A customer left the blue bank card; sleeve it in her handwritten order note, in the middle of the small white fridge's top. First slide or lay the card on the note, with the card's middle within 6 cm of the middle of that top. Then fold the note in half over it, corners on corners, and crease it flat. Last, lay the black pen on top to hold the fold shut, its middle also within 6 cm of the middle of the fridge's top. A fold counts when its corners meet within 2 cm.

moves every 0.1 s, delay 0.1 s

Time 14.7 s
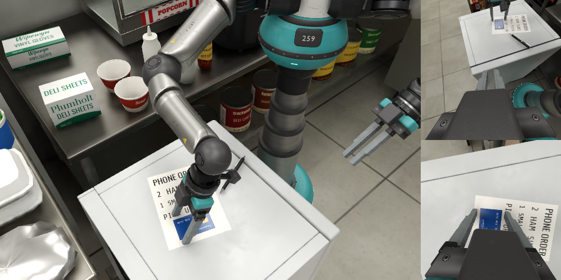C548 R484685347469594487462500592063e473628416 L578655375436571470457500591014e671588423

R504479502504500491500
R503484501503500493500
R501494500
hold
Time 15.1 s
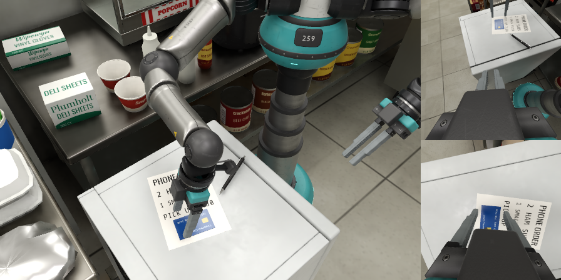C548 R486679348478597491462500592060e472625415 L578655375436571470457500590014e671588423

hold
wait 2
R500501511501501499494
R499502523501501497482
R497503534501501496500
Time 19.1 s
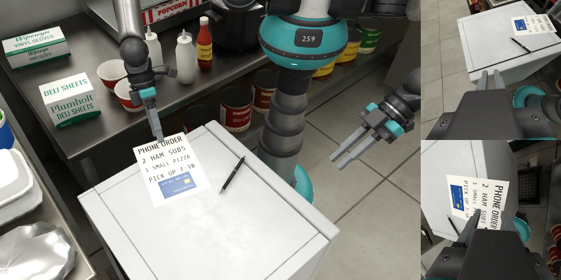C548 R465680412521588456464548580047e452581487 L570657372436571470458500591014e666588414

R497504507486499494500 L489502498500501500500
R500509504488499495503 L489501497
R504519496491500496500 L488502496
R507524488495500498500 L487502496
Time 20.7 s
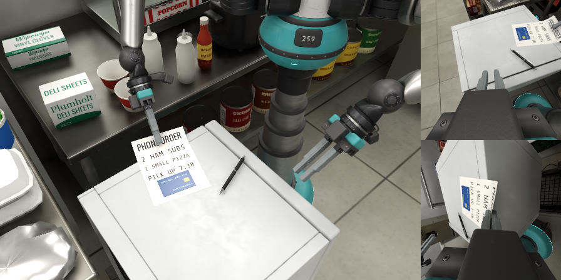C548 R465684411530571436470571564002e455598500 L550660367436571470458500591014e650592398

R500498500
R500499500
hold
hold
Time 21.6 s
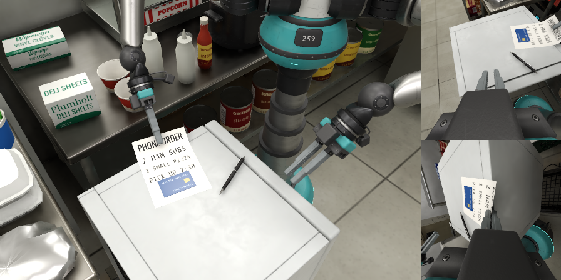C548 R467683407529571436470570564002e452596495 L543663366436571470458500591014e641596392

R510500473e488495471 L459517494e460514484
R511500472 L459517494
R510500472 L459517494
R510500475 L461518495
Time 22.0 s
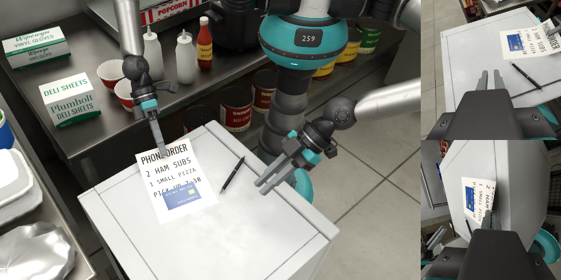C548 R471682395530571436470570564002e448595482 L525670363436571470458500591014e623603385

R508499478 L467514495
R507500483 L475510496
R505500490499501500500 L487506498
L496502500
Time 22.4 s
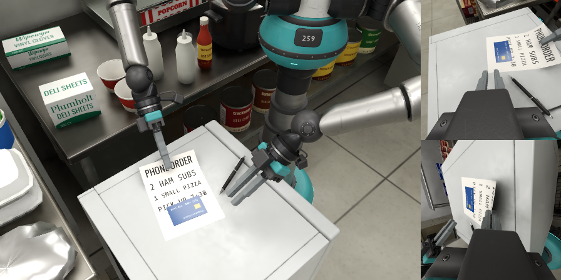C548 R475682387530571436470570564002e447595475 L513676361436571470458500591014e613607384

hold
hold
hold
L500500500
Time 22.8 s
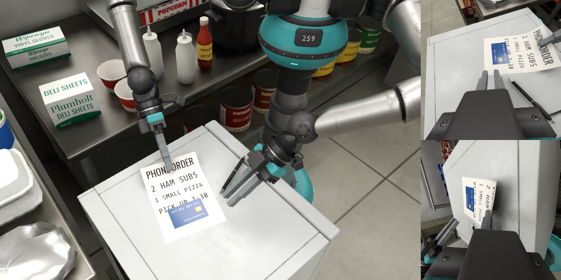C548 R475682386529570435471571564002e446595474 L512676361436571470458500591014e612608384

L496502498
L490507495
L485513493
L483517493500501500500
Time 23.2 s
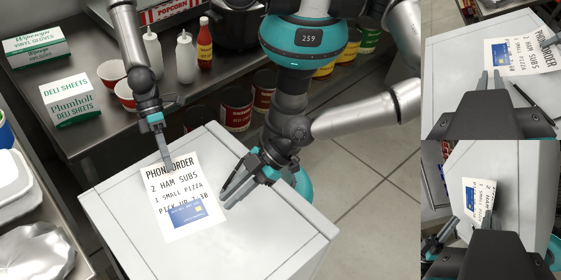C548 R475682386529570435471571564002e446595474 L508679359436571470458500591014e608610384

L486517495
L493516497
L499511499
L500505500
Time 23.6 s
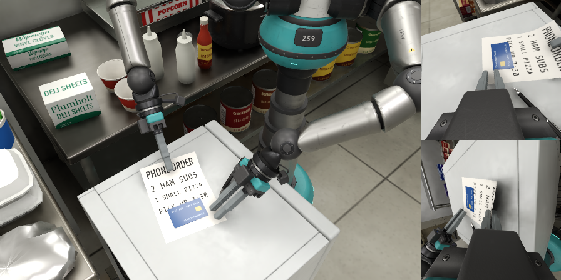C548 R475682386529570435471571564002e446595474 L504686357436571471459500591014e603614385

hold
L500501500
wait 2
L500503500
L500505500
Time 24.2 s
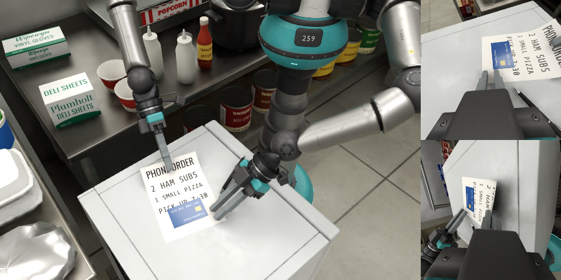C548 R475682386529570435471571564002e446595474 L504686357435570471459500591014e603614385

hold
L501505500
hold
hold
R500497499504500501500e501494496
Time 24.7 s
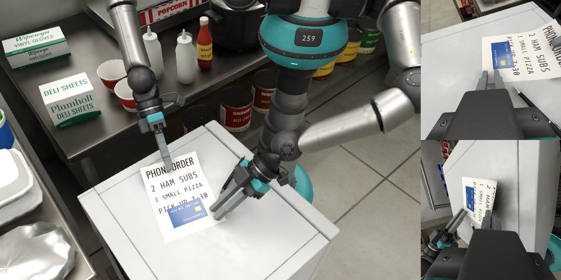C548 R475682386529570435471571564002e446595474 L504686357435570471459500591014e603614385

R501494497506500502500e500487490
R502494495507500503500e500490490
R503495495507500503500
R502493493510500504500
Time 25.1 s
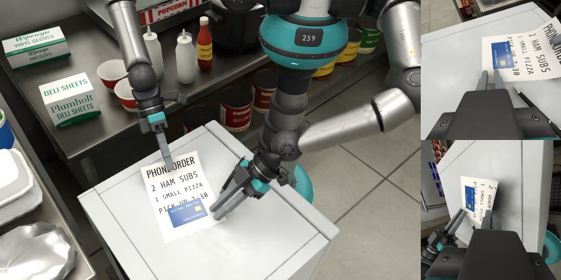C548 R476680385526578443468563571002e446592471 L504686357435570471459500591014e603615385

R504490491514500505500
R504489489516500507500
R504489488516500507500
R504490487516500507500
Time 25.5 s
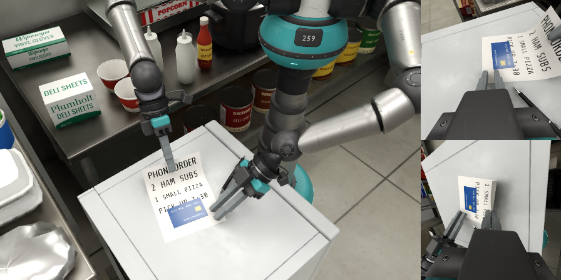C548 R478675380518590461463543582002e446604466 L504686357435570471459500591014e603615385

R504491487517500508500
R505493487517500508500
R506494486517500508500
R506496485517500508500
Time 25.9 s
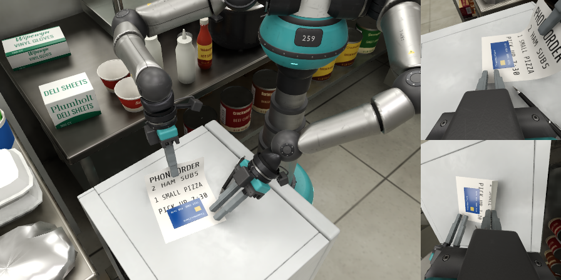C548 R480672375509598480460522589002e450621452 L504686357435570471459500591014e603615385

R507497483517500508500
R508499482517499508500e527500446
R509501480517499508500e527488449
R510504477515500507500e529484453
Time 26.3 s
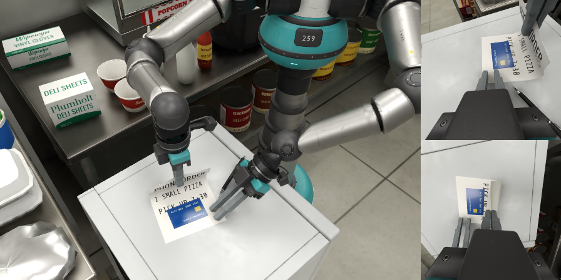C548 R484671368498600506459494591002e461626429 L504686357435570471459500591014e603615385

R510508474512500505500e532484458
R509512475508500504500e530486467
R508515478504500503500e528494474
R507517482502500502500e525501482
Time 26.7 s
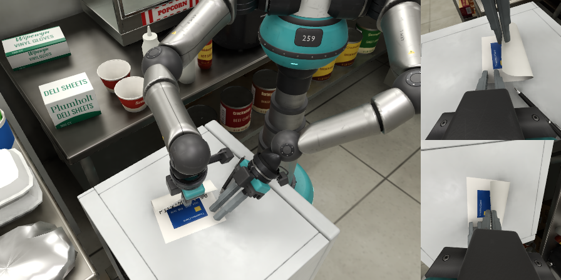C548 R489675356490597523460475588002e478619408 L504686357435570471459500591014e603615385

R505518485501500501511e521503488
R504515488499500500500e513502493
R504509490496500498525
R504506490492500497500
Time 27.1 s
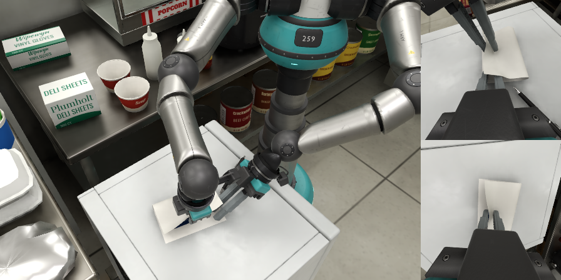C548 R491681351490597523460475588016e484620404 L504686357435570471459500591014e603615385

R503506492489500495520
R503506493486500493500
R502507493485501493500
R502509495488500495500
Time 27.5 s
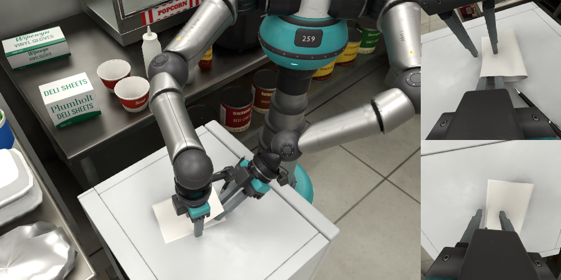C548 R492684348499600503459497591040e475624411 L504686357435570471459500591014e603615385

R501510497494500497500
R501508499498500499500
hold
hold
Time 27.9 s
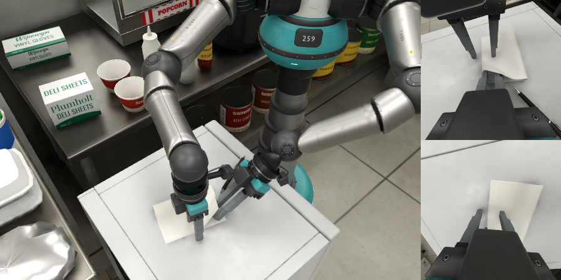C548 R493686347501600497459503591041e473625414 L504686357435570471459500591014e603615385

hold
R500503500500500499500 L501502500
R500502500 L502498501
L510496505
L517493509
L518484510
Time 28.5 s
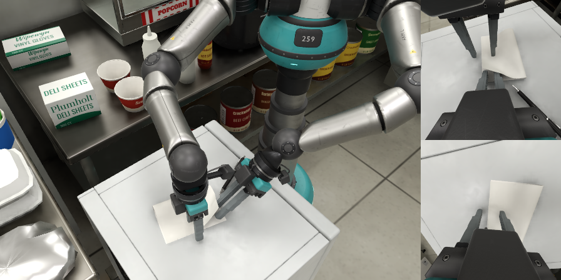C548 R493686347502600497459503591041e473625414 L507685359436571471459500591014e608614385

L511475507
L492483498
L474498489
L475510490
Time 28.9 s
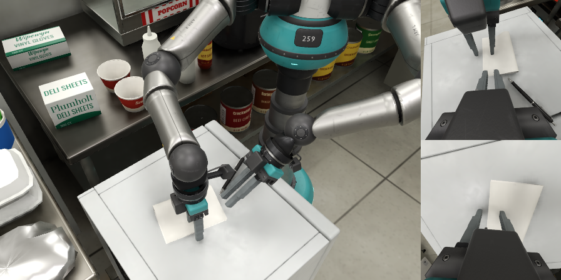C548 R493686347502600497459504591040e473625414 L509678361436571471459500591014e610609384

L488516495
L497520498
L498518498
L498511499
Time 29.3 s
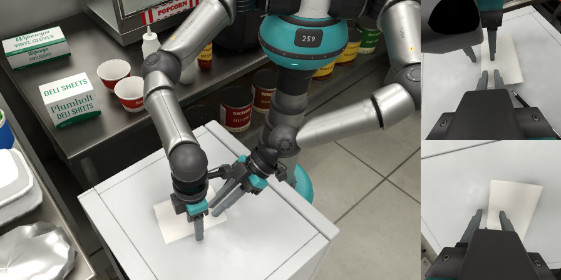C548 R493686347502600497459504591041e473625414 L503684358436571471459500591014e602613385

R499500500
R499489500500499500500
R497478501500497500503
R496479503500491500500
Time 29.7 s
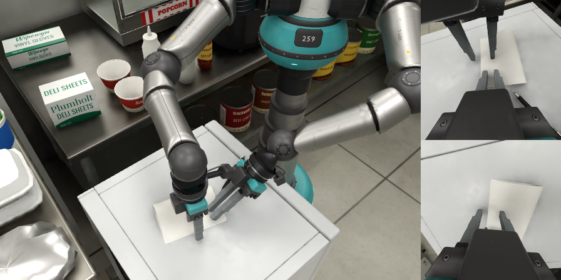C548 R493684347502600497458503591040e473625414 L502686357435570471459500591014e601615385

R496488506500485500503
R496494508500482500500
R496498508501481501500
R497500508501481501500
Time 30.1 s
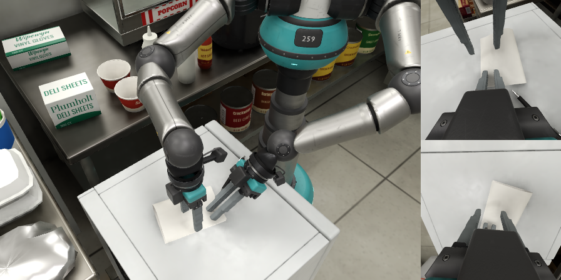C548 R491677349502600497442504581046e470622416 L502686357435570471459500591014e601615385

R497500508500481500505
R496500509500482500500
R496500508501482500503
R497501508501481500500
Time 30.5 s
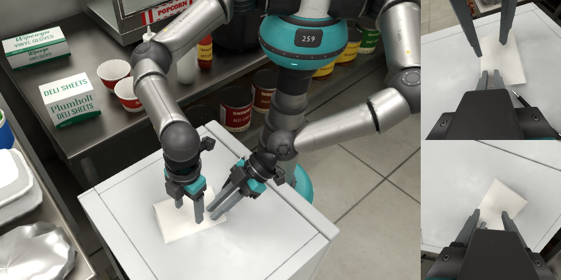C548 R489677353501600498421503561051e467621418 L502686357435570471459500591014e601615385

R496501508500481500500
R496500508500482500500
R497500508500482500505e494496506
R497501509500482501500e494496506
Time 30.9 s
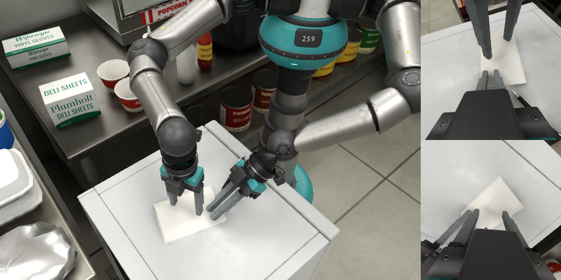C548 R488677356502600498407502537054e464621421 L502686357435570471459500591014e601615385

R496500509500482501503e494496506
R496500508501481500500
R497500507501481500500
R497500508500482500500
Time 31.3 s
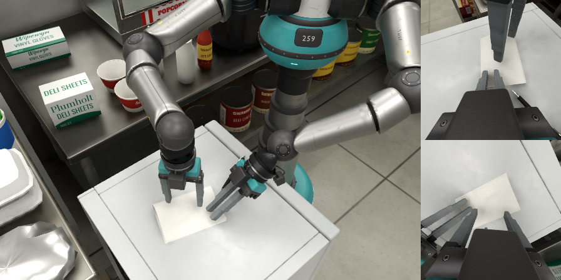C548 R486677360501600499400501506062e461619424 L502686357435570471459500591014e601615385

R496500509500482500505
R496500508500482500500
R496501508500482500503
R497501508500481500500
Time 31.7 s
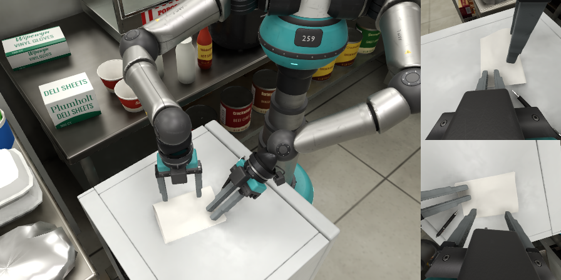C548 R485677364501600499402501482067e459619427 L502686357435570471459500591014e601615385

R496500508501483501500
R498500504501489501500
R499500501
hold
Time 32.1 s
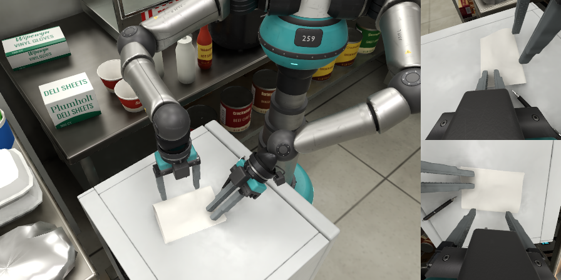C548 R483677367500600500409500459071e458618429 L502686357435570471459500591014e601615385

hold
R500506501
R500512502
R500515503
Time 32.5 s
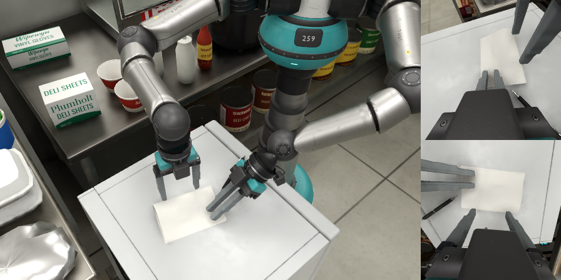C548 R483678367500600500409500459071e458619429 L502686357435570471459500591014e601615385

R501516503
R501515503
R501513502
R500509501
